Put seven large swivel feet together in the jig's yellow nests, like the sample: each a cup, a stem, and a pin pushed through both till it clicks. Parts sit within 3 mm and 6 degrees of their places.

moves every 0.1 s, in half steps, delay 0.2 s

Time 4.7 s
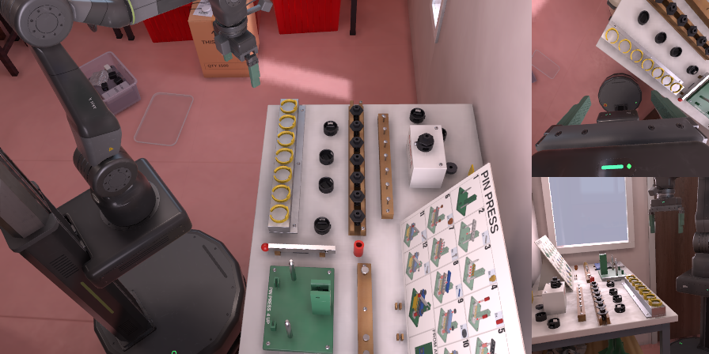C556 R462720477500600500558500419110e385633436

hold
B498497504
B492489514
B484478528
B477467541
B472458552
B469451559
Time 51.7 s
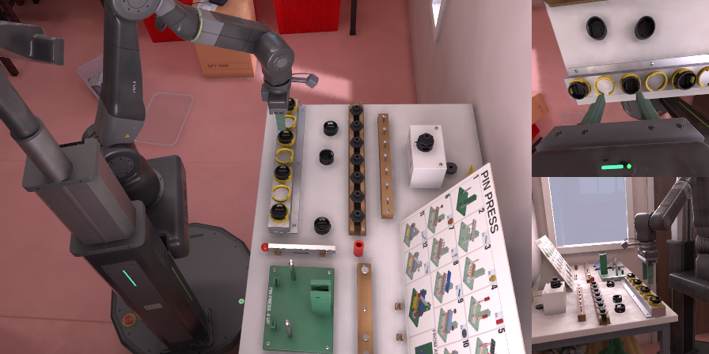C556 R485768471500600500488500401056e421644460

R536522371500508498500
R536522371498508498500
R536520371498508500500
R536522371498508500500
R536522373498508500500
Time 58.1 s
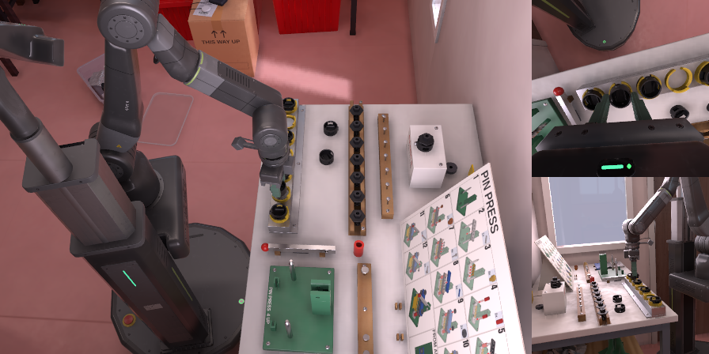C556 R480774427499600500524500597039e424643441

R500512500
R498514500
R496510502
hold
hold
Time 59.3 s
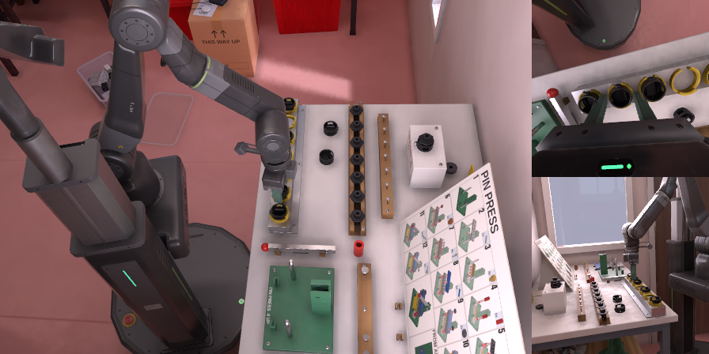C556 R480778426500600500524500597049e427645441

R500490502
R502474504500504500500
R515462518500516498507
R531460537500532500500
R550466552500548500500
R560476562500558500500
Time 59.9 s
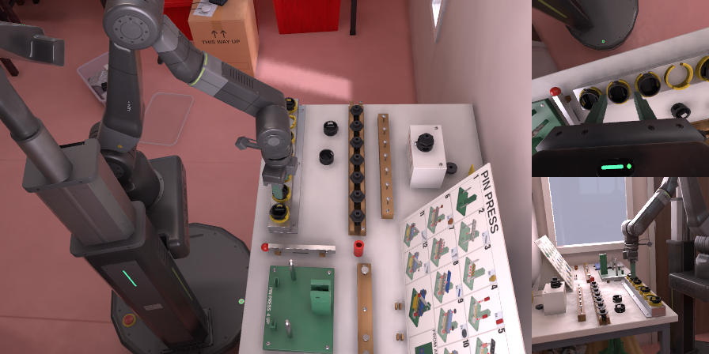C556 R484771430500600500536500593049e424643443

R562492566500562500500
R564508568500564500500
R564526566500564500500
R560540564500560500500
R552548556500554498500
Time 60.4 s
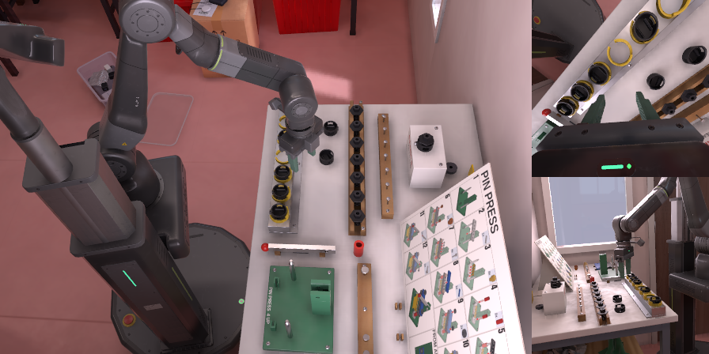C556 R500770446500600500577500563056e434649451

R544546547500544498500
R529540531502530498500
R513532516502514500500
R502520504
R498508500500502498500
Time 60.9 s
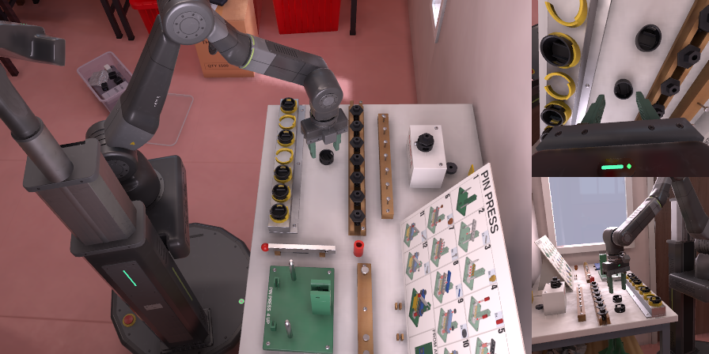C556 R511782458499600500596500528056e446658458

hold
hold
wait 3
R500498500
hold
hold
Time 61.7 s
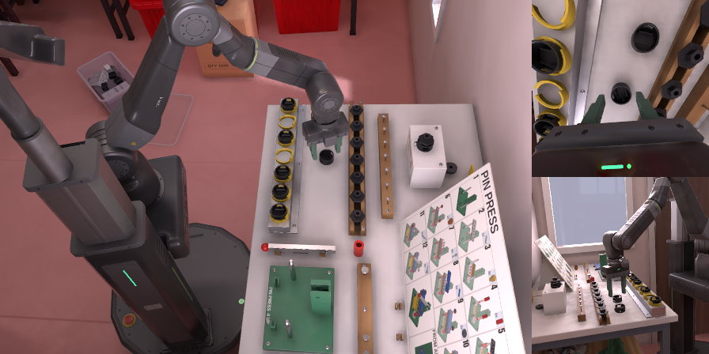C556 R511783458500600500596500527056e446659458

hold
R498510500
R500520500
R500516500
R498506500500500500460
R498500500500500500460
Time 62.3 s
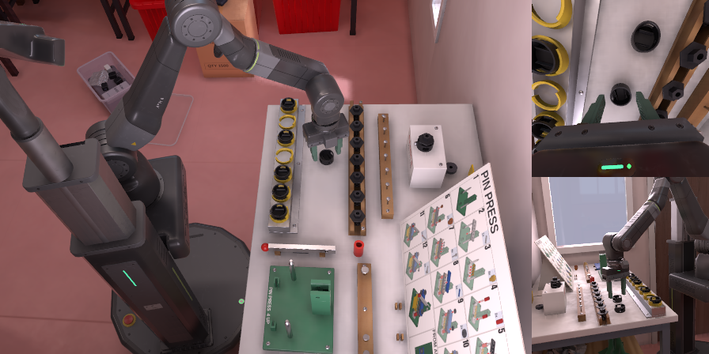C556 R512786458500600500596500527056e448660458

R498500500500500500460
hold
hold
R498498502500500500461
R498496502
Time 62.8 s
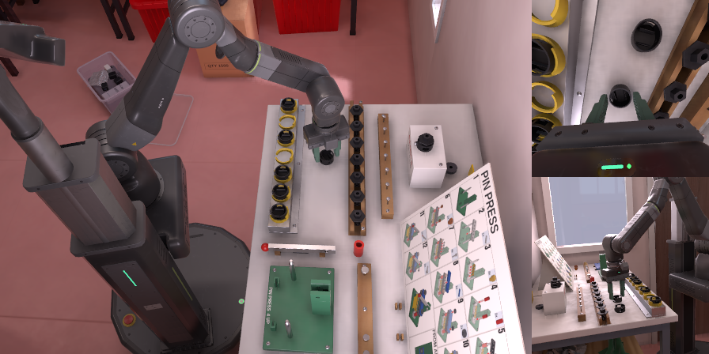C556 R512787458500600500596500527039e448660458

R498478500
R496458500500504500500
R490444498500518500500
R482442499500534500500
R472456499500554500500
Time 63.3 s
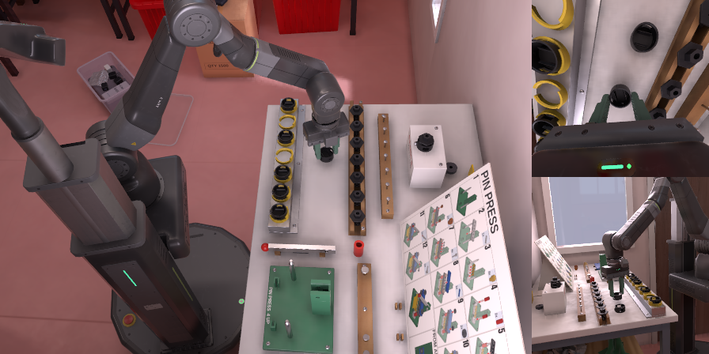C556 R511781458500600500597500524039e444656457

R464472499500568502500
R462482497500576502500
R462486497500578500500
R460488499500578500500
R460488499500578500500
